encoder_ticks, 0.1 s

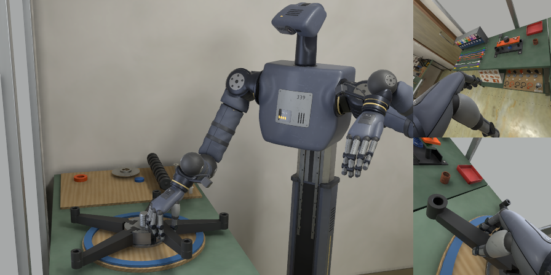R joints 22 14 -25 101 -2 -87 43, 568 -179 97, 0 2 -100, 95 -32 0, 28, tips 13 24 128, 23 67 129, 3 67 130, -16 66 125, -29 89 109. L joints 43 71 -13 130 71 -97 42, 440 330 384, 0 0 -100, -100 0 0, 96, tips 15 12 123, 21 -106 124, 4 -106 125, -13 -107 122, -28 -104 102. Torso joints 776. Base. Camera 1683 735 796, -79 -55 -27, -57 82 2
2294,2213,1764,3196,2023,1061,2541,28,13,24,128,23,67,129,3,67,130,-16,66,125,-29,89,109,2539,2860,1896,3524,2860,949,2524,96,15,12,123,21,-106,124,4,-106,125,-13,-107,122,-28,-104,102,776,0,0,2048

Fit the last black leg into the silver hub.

2288,2223,1757,3186,2035,1085,2546,13,9,71,111,21,51,125,4,53,126,-12,45,117,-28,89,109,2540,2860,1896,3523,2862,947,2523,96,15,12,123,21,-106,124,4,-106,125,-13,-107,122,-28,-104,102,775,0,0,2048
